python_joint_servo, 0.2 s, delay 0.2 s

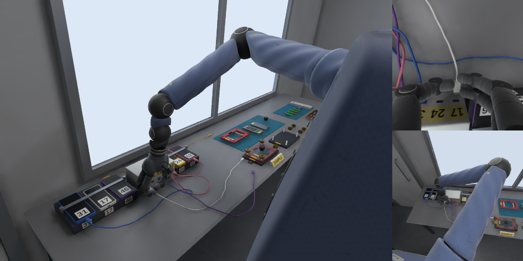R joints 98 27 -119 113 -57 -8 84, 679 -49 45, 9 11 -99, 2 99 11, 6, tips 0 -17 159, 15 8 161, -15 15 160. Torso joints 741. Base. Camera 39 438 707, 59 -68 -44, -74 -67 4
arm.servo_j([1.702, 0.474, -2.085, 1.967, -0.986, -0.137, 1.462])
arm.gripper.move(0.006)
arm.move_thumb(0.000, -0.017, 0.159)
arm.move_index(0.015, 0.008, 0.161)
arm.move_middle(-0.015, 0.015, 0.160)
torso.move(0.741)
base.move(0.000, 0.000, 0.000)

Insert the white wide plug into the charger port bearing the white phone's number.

arm.servo_j([1.706, 0.500, -2.084, 1.975, -0.956, -0.134, 1.468])
arm.gripper.move(0.000)
arm.move_thumb(0.000, -0.013, 0.157)
arm.move_index(0.015, 0.003, 0.159)
arm.move_middle(-0.015, 0.012, 0.159)
